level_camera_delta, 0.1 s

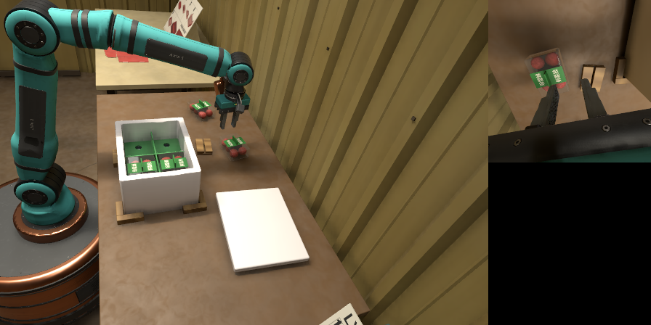R 41 647 948, -4 100 8, -88 0 -47, 34. Base. Camera 810, 10 65 75, 99 -15 0

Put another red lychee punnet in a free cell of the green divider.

R532529546492497495500
